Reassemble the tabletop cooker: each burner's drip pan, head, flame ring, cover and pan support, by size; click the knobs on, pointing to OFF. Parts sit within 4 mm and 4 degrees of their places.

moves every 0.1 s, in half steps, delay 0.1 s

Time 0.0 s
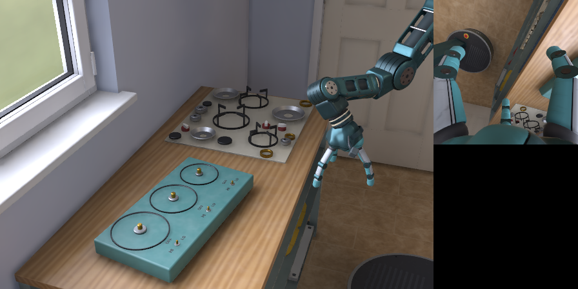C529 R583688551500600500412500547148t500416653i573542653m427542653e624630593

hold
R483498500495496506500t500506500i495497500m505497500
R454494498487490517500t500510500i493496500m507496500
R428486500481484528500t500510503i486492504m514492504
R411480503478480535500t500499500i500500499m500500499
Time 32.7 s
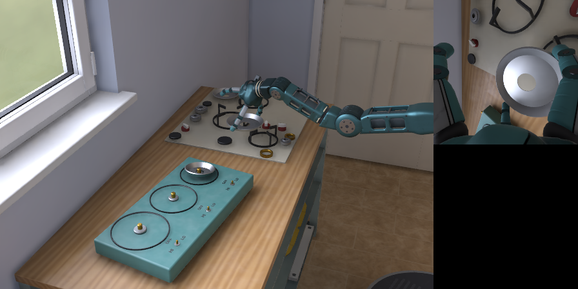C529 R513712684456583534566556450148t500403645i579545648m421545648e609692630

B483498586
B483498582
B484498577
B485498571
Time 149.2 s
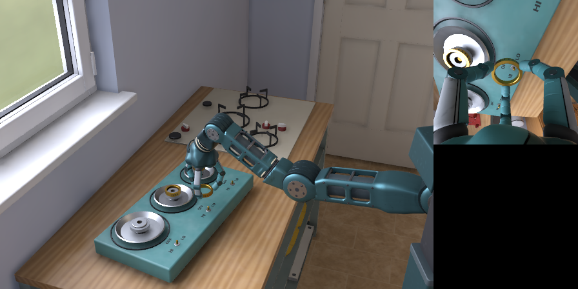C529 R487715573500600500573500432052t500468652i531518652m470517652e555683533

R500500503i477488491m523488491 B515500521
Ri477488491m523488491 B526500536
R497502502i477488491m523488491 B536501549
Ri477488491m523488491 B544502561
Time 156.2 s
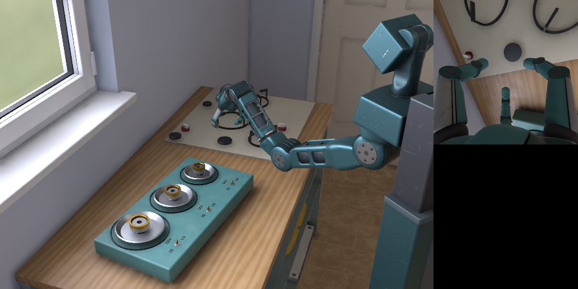C529 R507713687487589543526545415071t500456652i538522653m462522653e556705606

hold
R500500500
hold
R501502502t500497500i503502500m497502500
R497510507t500496500
R494524516
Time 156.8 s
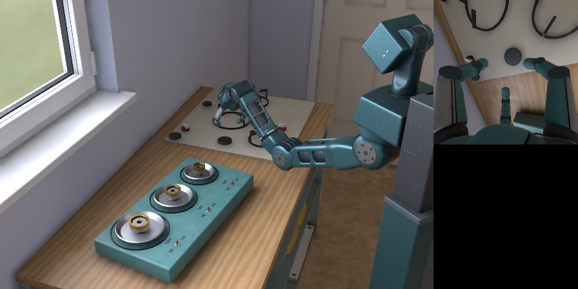C529 R508713688487589543526545415074t500455652i539523653m461523653e556705606

R491542531
R489556543502500499500
R487560544
R486562539
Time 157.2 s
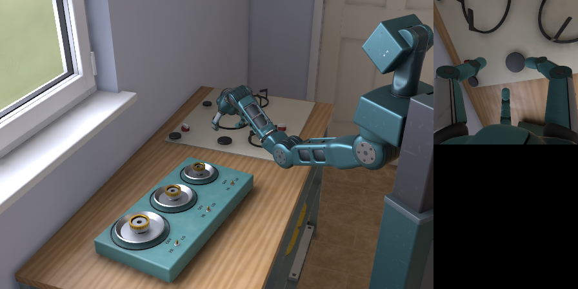C529 R505723696487589543526545415078t500453652i541524653m459524653e557703608

R492562523
R499560506
R500548500
R500532500
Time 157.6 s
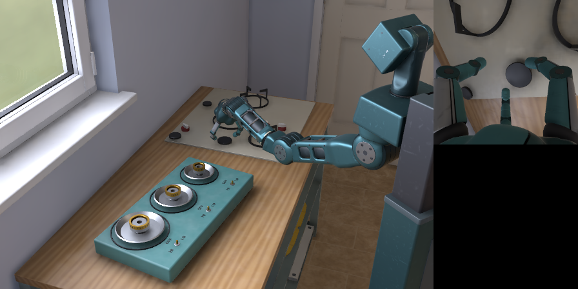C529 R504736699487589543526545415078t500453652i541524653m459524653e557703609

R500514500
hold
hold
Rt500503500i497498500m503498500
Rt500509500i492496500m508496500
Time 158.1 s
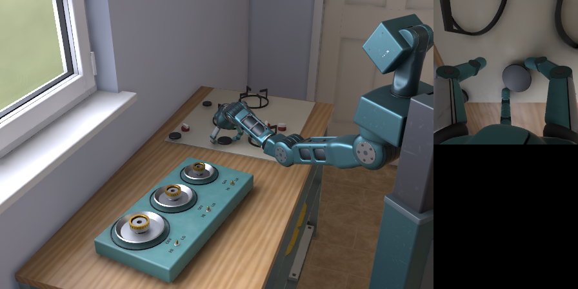C529 R504738700487589544526546415077t500453652i541523652m460523652e557703608

Rt500501500i498499500m502499500
Rt500509499i488493498m512493498
R500506500t500518495i477487492m523487492
Rt500528491i466480485m533481485
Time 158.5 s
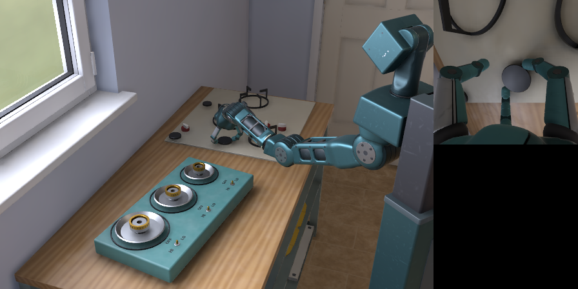C529 R504739700487589544526546415060t500465651i535520652m466520652e557704608

Ri467481485m533481485
Rt500509497i468482486m531482486
Rt500481508i497498501m503498501
Ri496498501
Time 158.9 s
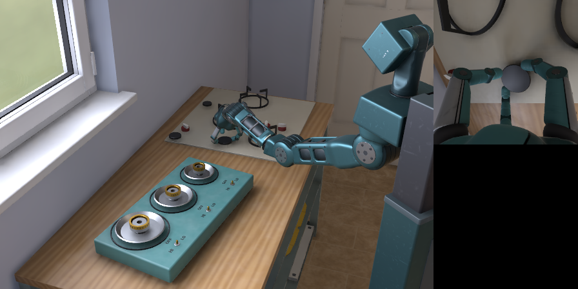C529 R504739700487589544526546415050t500480647i534520652m466520652e557704608

Ri495497501m504498501
Rt500495501i494496500m506497500
Ri493496500m507496500
R500500500i492495500
R500476500i491495499m508495499
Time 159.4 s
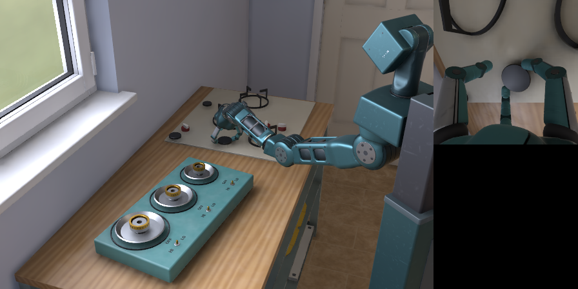C529 R504738699487589544526546415061t500464653i535520654m465520653e557704608

R496448498i490494498
R483420487i490494497m510494498
R468418469500496500500i489494497m511494498
R445446448500486500500i489493496m512493497
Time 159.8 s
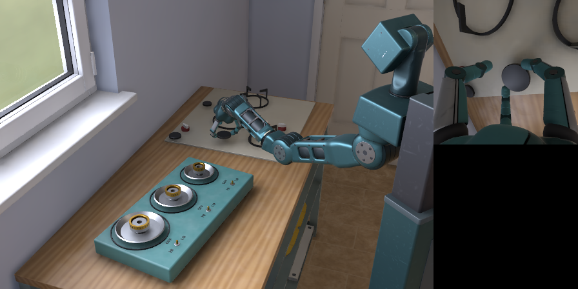C529 R502726698487589544526546415061t500464653i535520654m465520654e554700608

R428478434500480500500i488493496
R417494426500480500500m513492496
R417492426500480500500i487493496m514492496
R421492424500480500500m515492495
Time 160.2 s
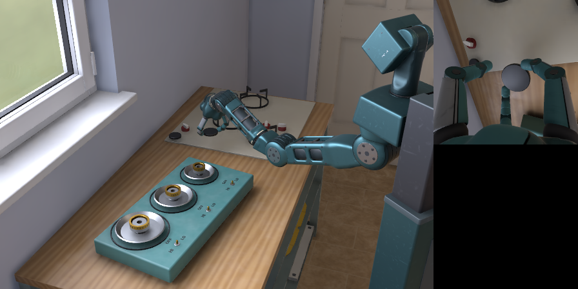C529 R485722683481589541538546420061t500464653i534520653m465520654e548700601

R422492423500482500500i486492495m515491495
R424492422498482501500i485491495m516491495
R427494419498480501500m516491495
R432494416500480500500i484491494m516491494
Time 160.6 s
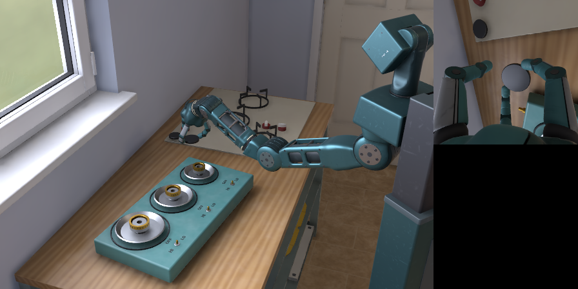C529 R468720666475589538549545426061t500464653i535520653m466520653e541699593

R434494412500482500500i483490494m517490494
R437492410500482500500i482490494
R442494406500482500500m518490494
R445492406498480501500i481489494m518489493
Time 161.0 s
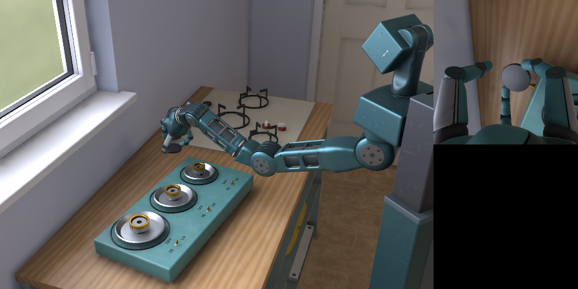C529 R453719646470589535559546434060t500464653i535520653m466520653e535699584

R447494405498480501500m519489493
R448494404500482500500i480488493
R452494402500482500500i479488493m520489493
R455492399500482500500m520488493
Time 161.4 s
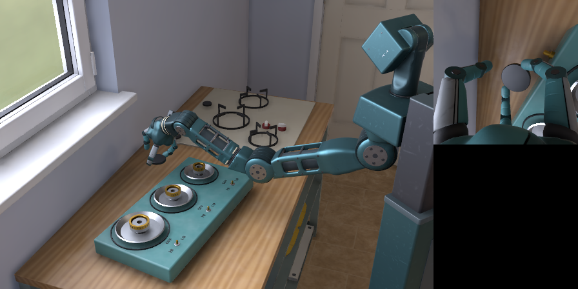C529 R441718625466589530568545443060t500464653i535520653m466520653e531698575

R459492399500480500500i478487493m521488493
R465492397498480501500i477487492m521488492
R470492396498482501500m522487492
R473494394500482500500i476486492
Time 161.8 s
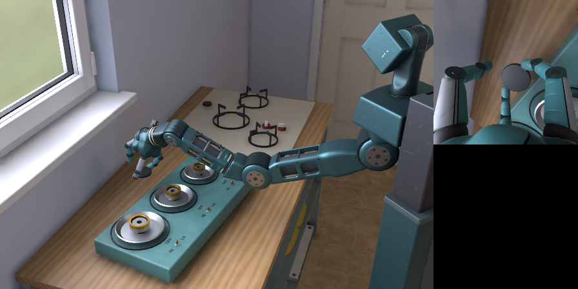C529 R432717602461589524576546453060t500464653i534520653m466520653e528697565

R475494393500480500500m523487492
R477494393500480500500i475486491
R480492394500482500500i475485491m524486491
R483492391497482500500i474485491
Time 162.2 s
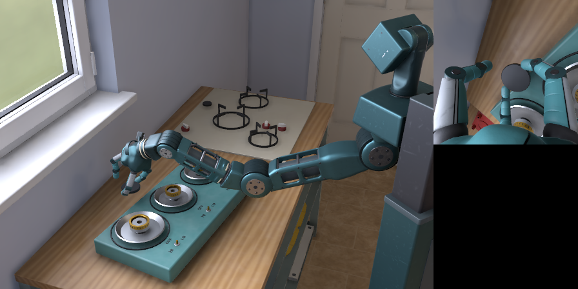C529 R426716578458589519582546465060t500464653i534520653m466520653e526696554

R486494392497482500500i474485490m525486491
R492494393500482500500i473485490
R498492391500480500500i473484490m526485490
R502492390500480500500i472484489
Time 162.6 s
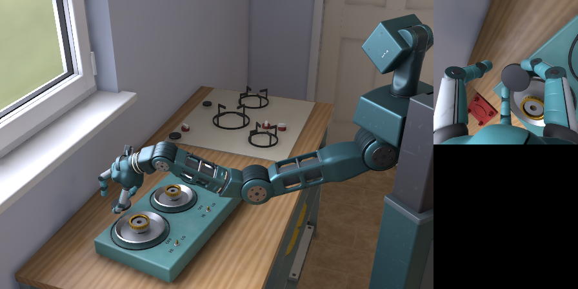C529 R423715554456589513586545477060t500464653i534520653m466520653e525695544

R506494392500482500500m527484490
R508494391498482501500i471483489
R509492393498482501500m528484489
R509492393500482500500i471483488
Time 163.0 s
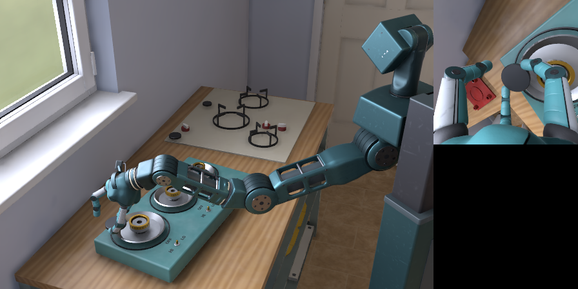C529 R424714529455589506588546489060t500464653i534519653m466520653e527695533

R508494398500482500500i470483488m529483488
R506496419499486498500i470483487m530483488
R506496447499490498500
R504494475i469482487m531482487
